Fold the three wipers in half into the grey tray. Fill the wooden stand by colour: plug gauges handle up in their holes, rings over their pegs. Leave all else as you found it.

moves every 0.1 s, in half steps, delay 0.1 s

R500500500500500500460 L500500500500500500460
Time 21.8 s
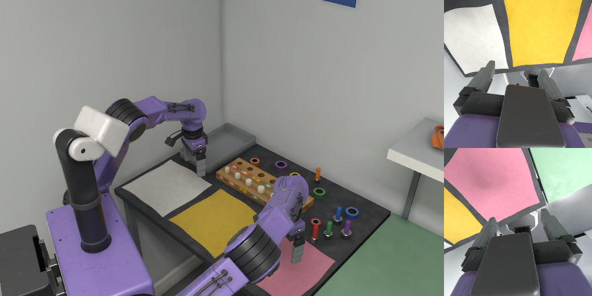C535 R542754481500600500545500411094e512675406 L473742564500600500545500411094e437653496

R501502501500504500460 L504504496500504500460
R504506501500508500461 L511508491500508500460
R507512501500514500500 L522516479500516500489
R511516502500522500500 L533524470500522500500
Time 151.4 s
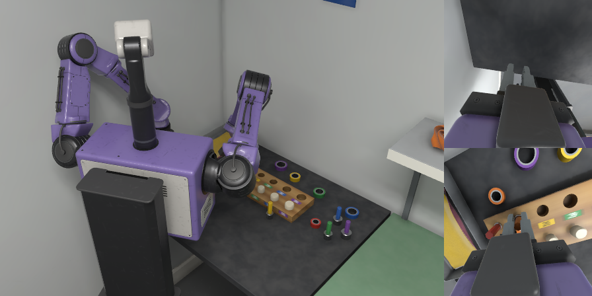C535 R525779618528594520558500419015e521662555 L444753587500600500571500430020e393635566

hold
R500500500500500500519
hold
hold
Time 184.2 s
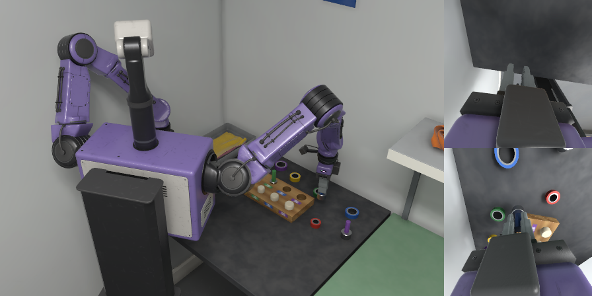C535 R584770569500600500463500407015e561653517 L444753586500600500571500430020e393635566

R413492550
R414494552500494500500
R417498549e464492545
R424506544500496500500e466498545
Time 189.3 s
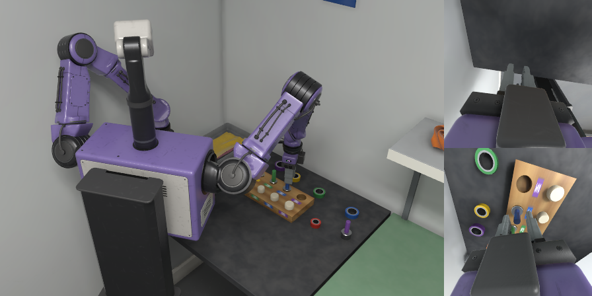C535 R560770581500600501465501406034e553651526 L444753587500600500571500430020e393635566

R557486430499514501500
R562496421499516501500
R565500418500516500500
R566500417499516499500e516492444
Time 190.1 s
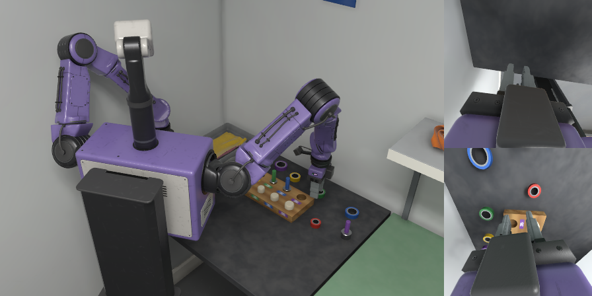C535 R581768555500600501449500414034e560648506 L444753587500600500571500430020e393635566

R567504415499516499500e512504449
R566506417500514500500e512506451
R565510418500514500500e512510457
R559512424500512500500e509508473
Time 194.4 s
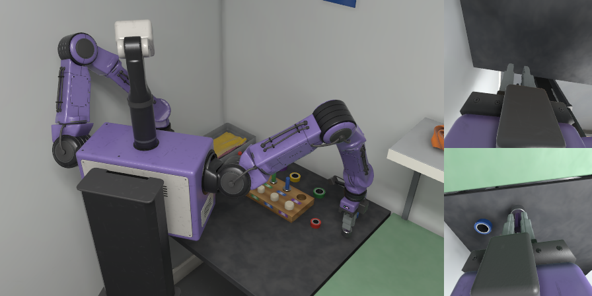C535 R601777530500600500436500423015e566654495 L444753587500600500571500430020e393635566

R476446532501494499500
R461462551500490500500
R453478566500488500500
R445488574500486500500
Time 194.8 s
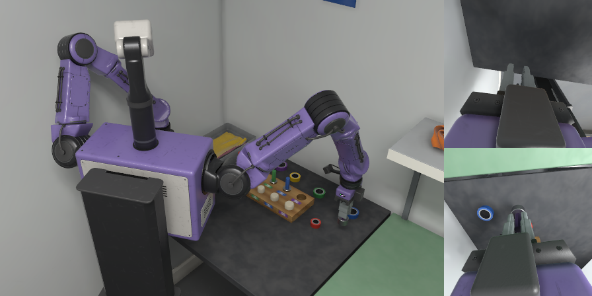C535 R596770537500600500440500420015e562649498 L444753587500600500571500430020e393635566

R442492577500484500500e485492549
R441494579500484500500e484494553
R440494580500484500500e484496553
R440494580500486500500e486498550
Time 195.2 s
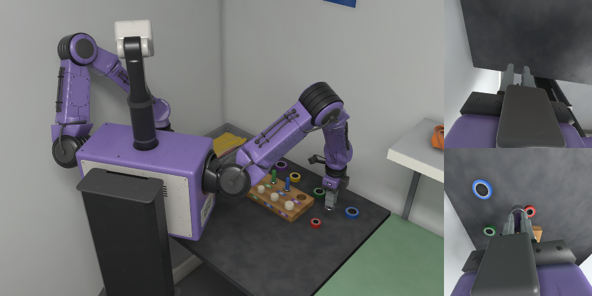C535 R586769550500600500448500415015e559648506 L444753587500600500571500430020e393635566

R441494579501486501500e485500549
R441496579501486501500
R442500577501486501500
R448506569500488500500
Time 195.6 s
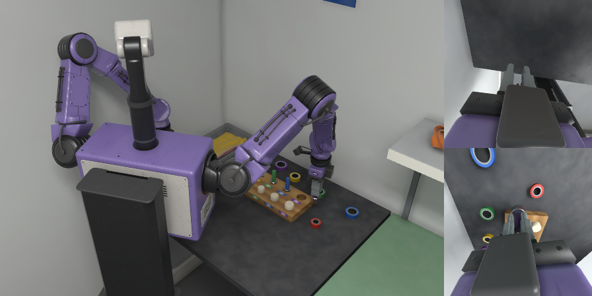C535 R576769563500600500455500411015e556648515 L444753587500600500571500430020e393635566

R456514560500490500500
R468518544
R477518531
R487512518
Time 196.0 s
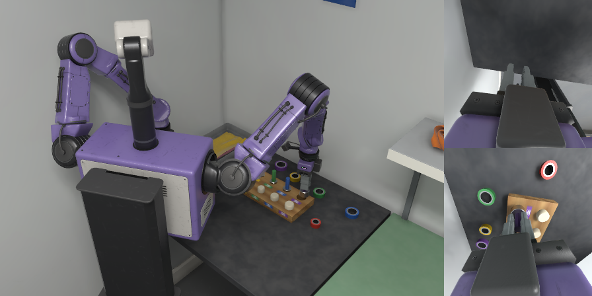C535 R570772572500600499459500409015e555650522 L444753587500600500571500430020e393635566

hold
hold
hold
hold
hold
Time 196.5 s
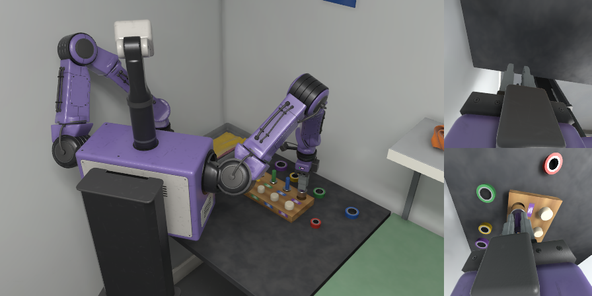C535 R569772573500600500459500409015e555651523 L444753587500600500571500430020e393635566

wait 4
R499500499
R499504499
R499508499
R500512500
R500512500
R500512500
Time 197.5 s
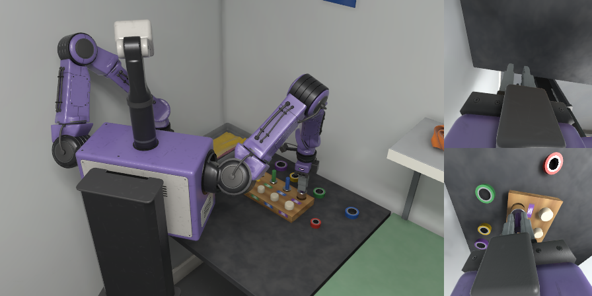C535 R569774573500600500459500409015e556652524 L444753587500600500571500430020e393635566

R500510500
R500510500
R499510499
R499512499e498504511
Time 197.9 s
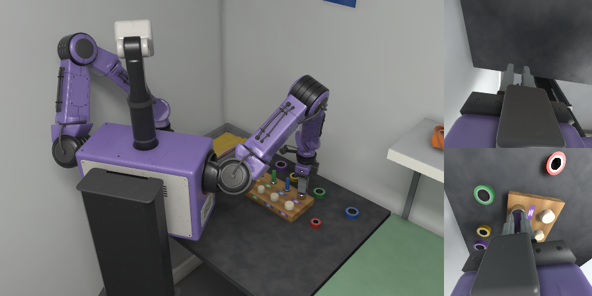C535 R569776573500600500459500409015e556653525 L444753587500600500571500430020e393635566

R500512500
R500510500
R500510500
R499510499
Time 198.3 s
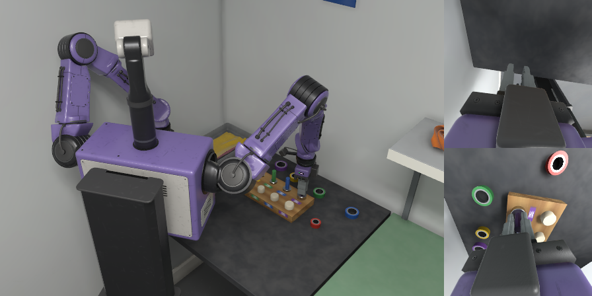C535 R569778573500600500459500409015e556654527 L444753587500600500571500430020e393635566

R499510499
R500510500
R500510500
R500498500
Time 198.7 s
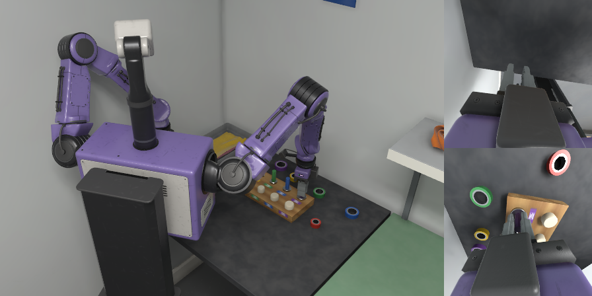C535 R569780573500600500459500409015e556655528 L444753586500600500571500430020e393634566

hold
hold
hold
hold
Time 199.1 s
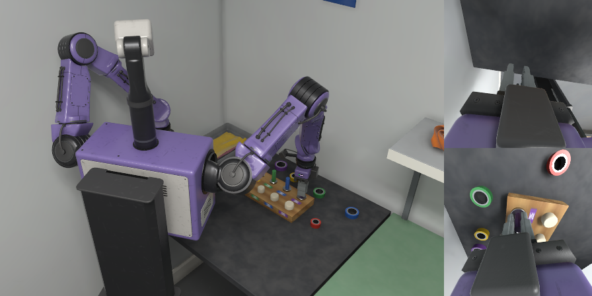C535 R569780573500600500459500409015e556655527 L444753587500600500571500430020e393635566

hold
R500500500500500500540
R500500500500500500540
R500500500500500500525
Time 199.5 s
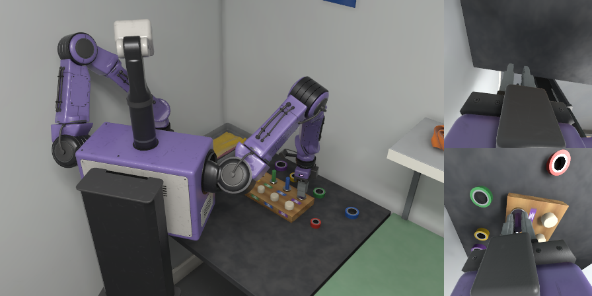C535 R569780573500600500459500409049e556655527 L444753587500600500571500430020e393635566

hold
hold
hold
R500488500
R500476500
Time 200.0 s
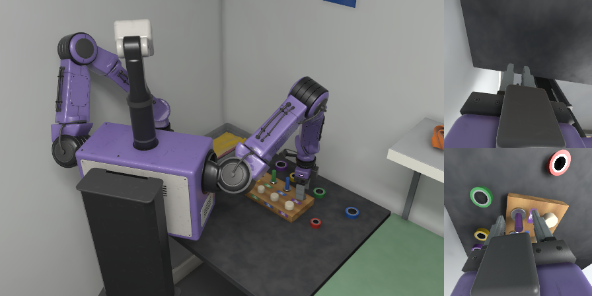C535 R569779573500600500459500409058e556655527 L444753587500600500571500430020e393635566

R500458500
R501448501
R510446507501494501500
R520454513501484501500
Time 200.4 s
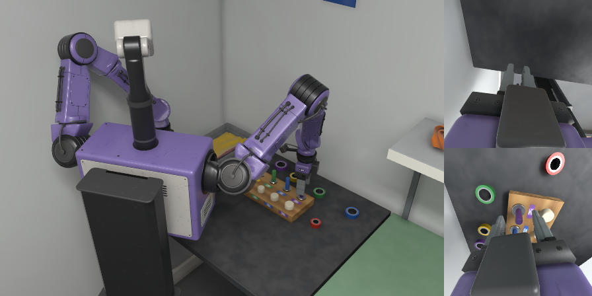C535 R570772573500600500459500409058e556651523 L444753587500600500571500430020e393635566

R533470520500474500500e511504485
R542486525500468500500e515516498
R546498526500464500500
R546508529500462500500
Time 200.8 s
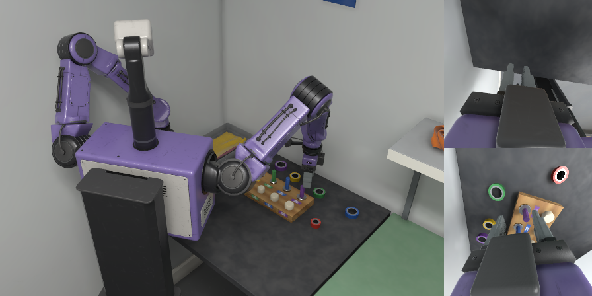C535 R576768577500600500475500403058e558653521 L444753587500600500571500430020e393635566

R548520531500462500500
R546532529500462500500
R542544528500466500500
R538550524501470499500
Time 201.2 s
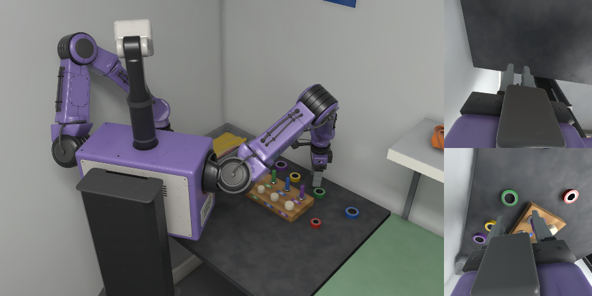C535 R584773582499600500497500400058e563661523 L444753587500600500571500430020e393634566

R529546519501476499500
R522536515501482499500
R512522508
hold
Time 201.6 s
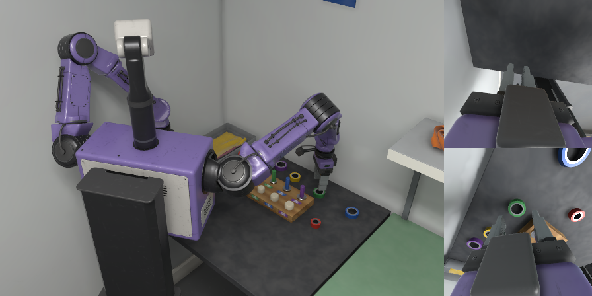C535 R588779585500600500509500400058e565668526 L444753587500600500571500430020e393634566

hold
hold
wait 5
R499506501
R500514503
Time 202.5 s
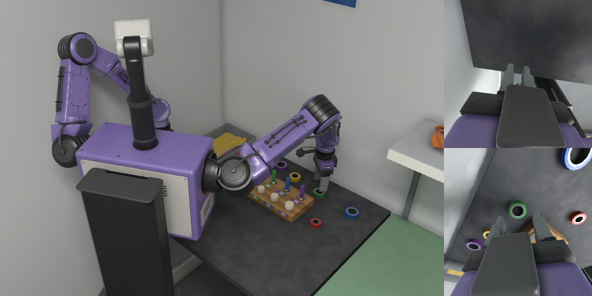C535 R588780585500600500509500400058e565669527 L444753587500600500571500430020e393634566

R501526501
R501536501e499522518
R500542500
R500544500500498500500
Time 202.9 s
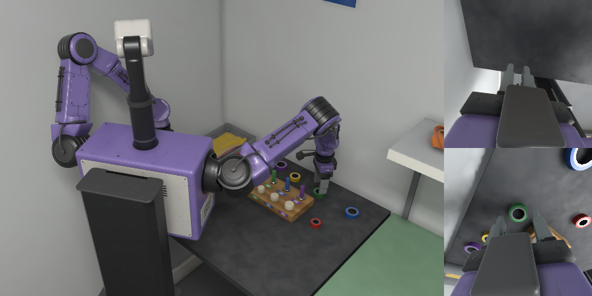C535 R588785585500600500509500400058e565672529 L444753587500600500571500430020e393634566

R500538500
R499528499
R500516500500500500500
hold
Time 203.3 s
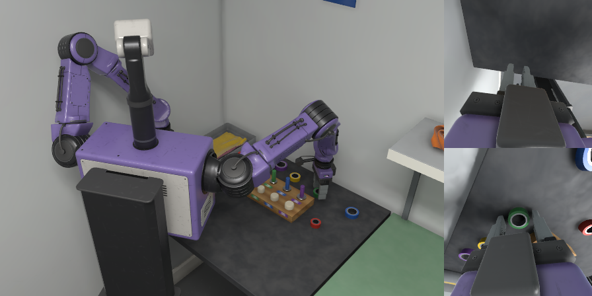C535 R588791585500600500510500401058e566676531 L444753587500600500571500430020e393634566

R500502500
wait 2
R500500500500500500492
hold
R500500500500500500492
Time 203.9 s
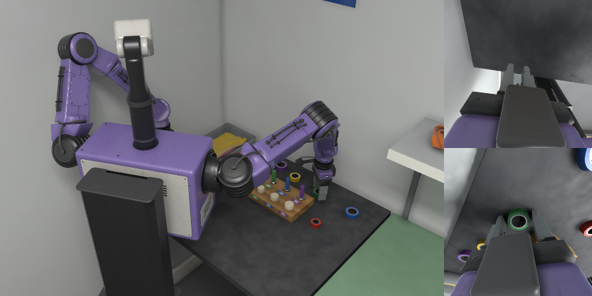C535 R588791585500600500510500400050e566676531 L444753587500600500571500430020e393634566

hold
R500500500500500500492
hold
R500500500500500500492
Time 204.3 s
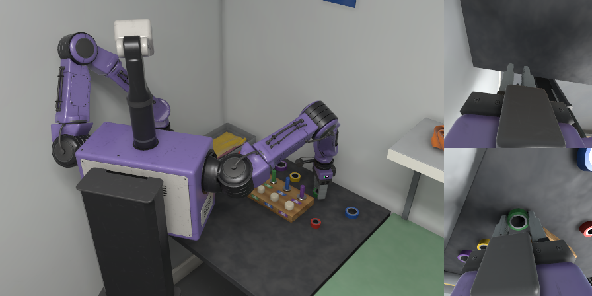C535 R588791585500600500510500400043e566676531 L444753587500600500571500430020e393634566

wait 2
R500488500
R499474499
R499454499
R499438499
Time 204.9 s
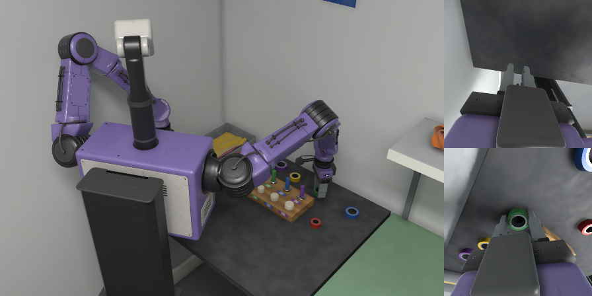C535 R588788585500600500510500401043e566674529 L444753587500600500571500430020e393634566

R499422499e491448478
R494412500500502500500e486442476
R480414498500506500500e481438477
R462424497500510500500
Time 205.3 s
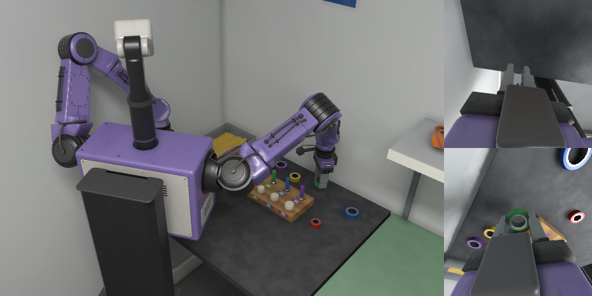C535 R587774585500600501509501400043e564664525 L444753587500600500571500430020e393634566

R440444497499514499500
R422464496499516499500
R409482498500518500500
R404492495499520501500e462462511
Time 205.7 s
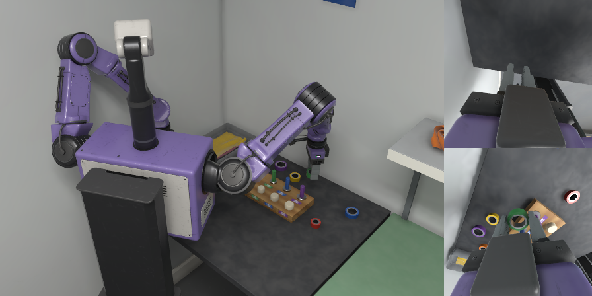C535 R576767584501600501500501400043e559656524 L444753587500600500571500430020e393635566

R402498497499520501500e458466519
R401500495499520501500e456468522
R401502495500520500500e456470522
R401500495500520500500e453472522
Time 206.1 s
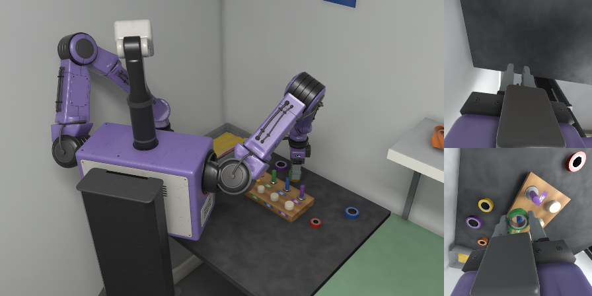C535 R559767584501600500488500401043e552650527 L444753587500600500571500430020e393635566

R401500495500520500500e451474523
R402502494501520501500e450476525
R406508495501518501500e450482527
R416518496500518503500e453492533
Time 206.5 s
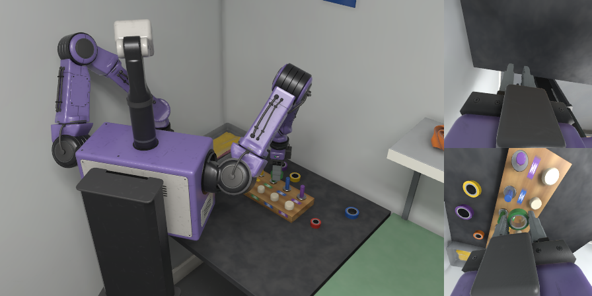C535 R543767583501600500477501403043e543646531 L444753587500600500571500430020e393634566

R435532497499512501500e463506537
R456544498
R473546497
R484540499
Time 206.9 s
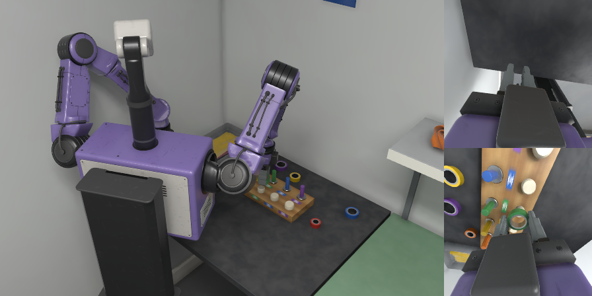C535 R534774582500600500472500404043e538648538 L444753587500600500571500430020e393635566

R493524499
R497512500
hold
R500500500
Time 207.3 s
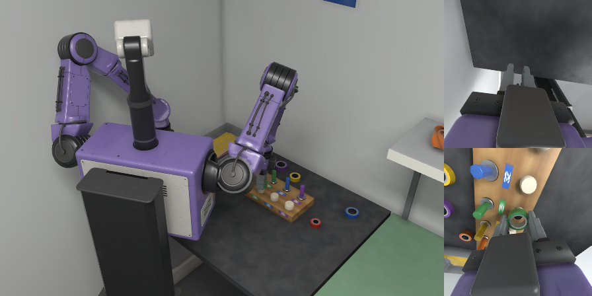C535 R533777582500600500472500404043e537650540 L444753587500600500571500430020e393635566

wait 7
R500502500
R500506500
R500510500
R500512500
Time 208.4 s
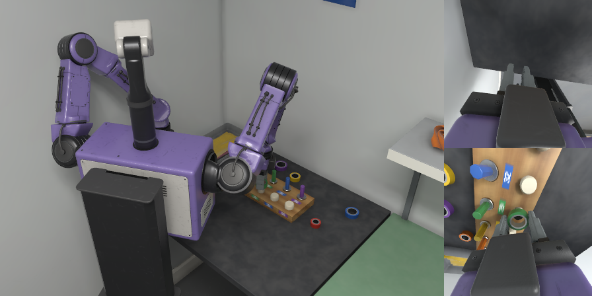C535 R533777582500600500472500404043e538650540 L444753587500600500571500430020e393635566

R500514500
R500514500
R500514500
R500514500
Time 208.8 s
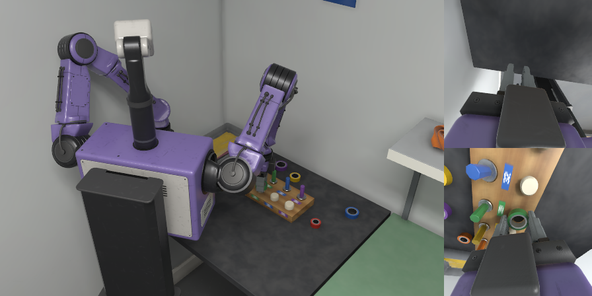C535 R533780582500600500472500404043e538652542 L444753587500600500571500430020e393635566

R500512500
R499514499
R499514499
R500514500
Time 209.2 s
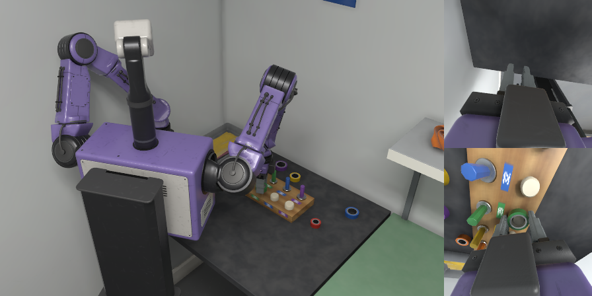C535 R533782582500600500472500404043e538653543 L444753587500600500571500430020e393635566

R500512500
R500512500
R500512500
R500500500
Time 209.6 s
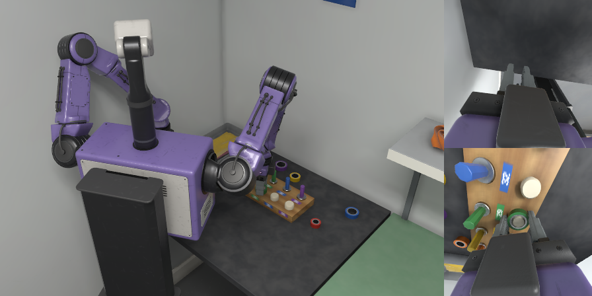C535 R533784582500600500472500404043e538654544 L444753586500600500571500430020e393635566

hold
hold
hold
hold
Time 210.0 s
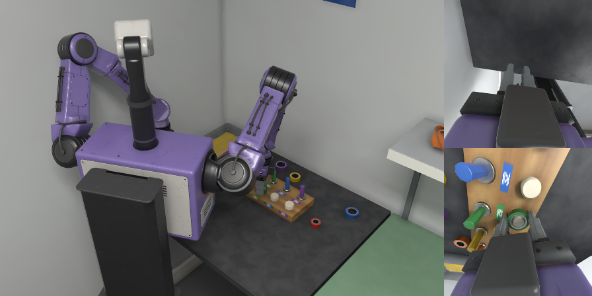C535 R533784583500600500472500404043e538654544 L444753587500600500571500430020e393635566

hold
hold
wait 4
R500500500500500500517
hold
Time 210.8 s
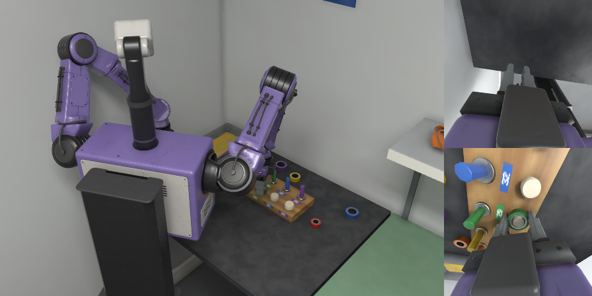C535 R533784582500600500472500404043e538654544 L444753587500600500571500430020e393635566

hold
hold
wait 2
R500488500
R501474499
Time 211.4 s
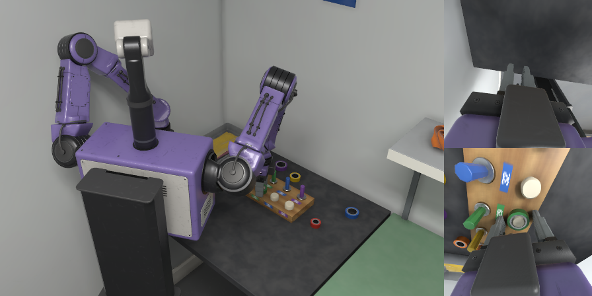C535 R533783582500600500472500404060e538654544 L444753587500600500571500430020e393635566

R503454497
R507440495
R524436489
R543442483e522464444
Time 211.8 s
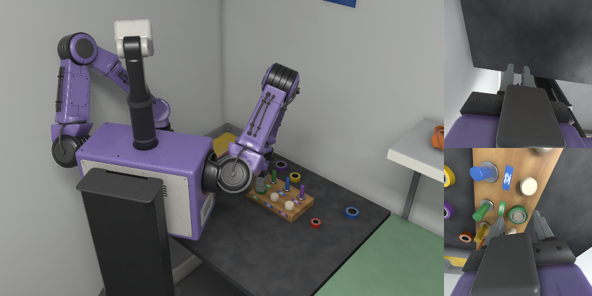C535 R534775582500600500472500404060e540649537 L444753587500600500571500430020e393635566

R565454473500502500500e532474442
R582468470e539484443
R593480467500504500500e546494444
R598488465e546502450
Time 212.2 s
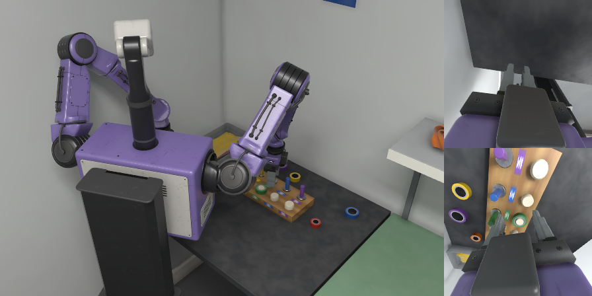C535 R547768577500600501471501404060e546645528 L444753587500600500571500430020e393635566

R599494466e546508453
R602500466499502499500e545514457
R601502468e544518459
R602504466499502499500e539520460
